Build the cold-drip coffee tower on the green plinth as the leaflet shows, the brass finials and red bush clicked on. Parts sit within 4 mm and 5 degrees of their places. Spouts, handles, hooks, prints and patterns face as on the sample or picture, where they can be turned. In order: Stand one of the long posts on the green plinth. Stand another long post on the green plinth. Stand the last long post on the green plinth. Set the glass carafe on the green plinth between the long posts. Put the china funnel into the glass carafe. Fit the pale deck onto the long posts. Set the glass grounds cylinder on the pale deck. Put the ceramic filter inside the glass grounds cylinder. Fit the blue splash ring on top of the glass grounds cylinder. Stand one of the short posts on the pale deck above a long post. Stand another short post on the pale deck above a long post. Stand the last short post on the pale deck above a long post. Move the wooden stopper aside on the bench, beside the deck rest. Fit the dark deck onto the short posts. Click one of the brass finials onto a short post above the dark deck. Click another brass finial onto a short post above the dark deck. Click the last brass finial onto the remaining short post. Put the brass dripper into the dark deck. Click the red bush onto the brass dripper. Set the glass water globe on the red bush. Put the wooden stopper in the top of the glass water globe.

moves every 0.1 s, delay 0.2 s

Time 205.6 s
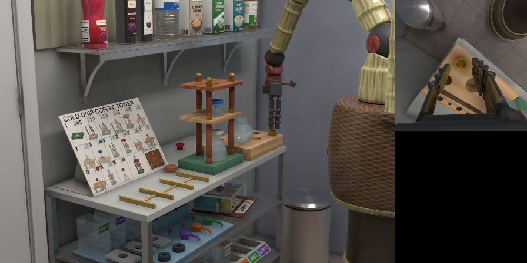C514 R576641853500600500511500401053e607486797

R500510499501500500476
R500504499
R500501498
Re496503506
R501499499
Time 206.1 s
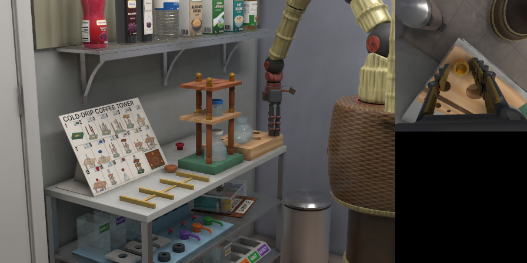C514 R576648853500600501511501401052e606492800

hold
hold
hold
R501498499500500500493
R501498499500500500504
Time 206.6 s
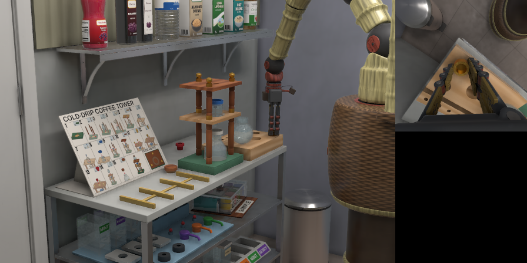C514 R576648853500600501511501401035e606491800

hold
hold
R500492498
R500484498
R500474499
R500466499
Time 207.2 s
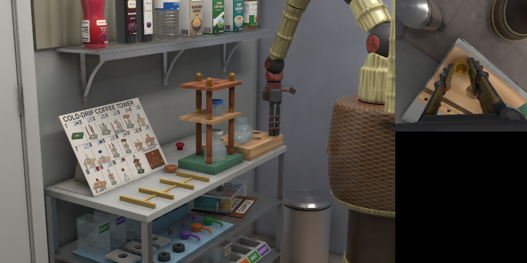C514 R576647853500600501511501401035e606491800

R497458496
R493452492
R486450486
R480450480
R475452476
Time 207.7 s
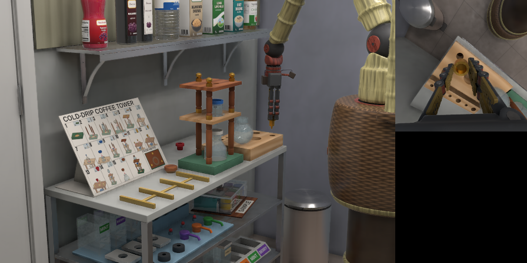C514 R574628851500600501511501401035e609479793

R473454473
R471456472499500500500
R470457471
R469458471
R469459471
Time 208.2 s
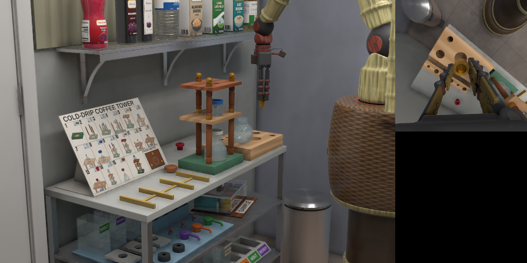C514 R561606839500600501511501401035e608465778

R468459471
R467458472499500501500
R467459472
R466459473500501501500
R465462471500501501500
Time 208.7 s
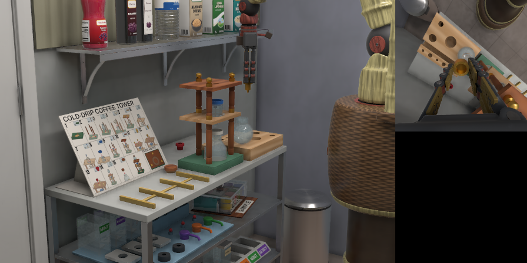C514 R545585825500600501511501401035e607456764

R465464469
R466470464
R467476460
R470485454
R473493451
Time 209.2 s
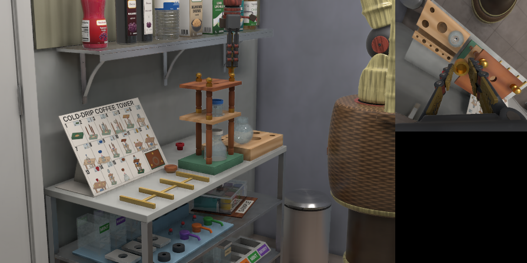C514 R527569809499600501510501400035e605451754

R477500452499499500500
R481504457
R487505468
R493504480500500500500
R498501492
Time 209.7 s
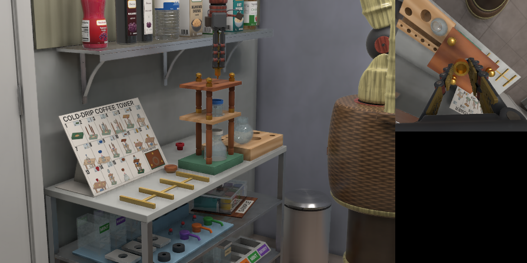C514 R514568785500600501511501401035e600450745

hold
R502498501499500500500
hold
hold
hold
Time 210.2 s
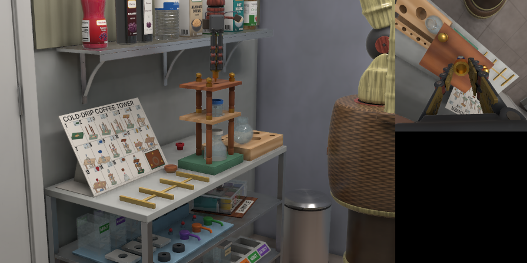C514 R512569782500600501511501401035e599451743

hold
R503497501
hold
R503498502
hold
hold
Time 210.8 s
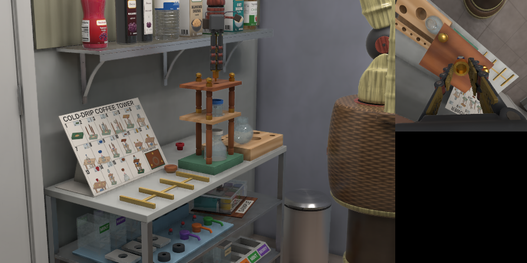C514 R512569782500600501511501401035e599451743

hold
R502499500
R502500500501500500500
R502503500
R501504500
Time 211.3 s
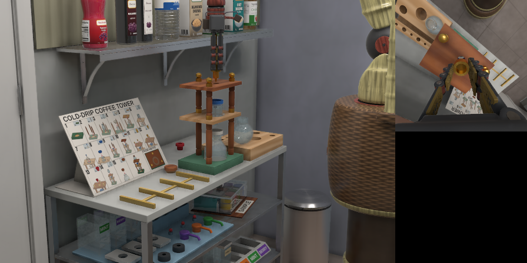C514 R513569782500600501511501401035e599451743

R502507500
R502508501
R502513501
R501516501
R502515500
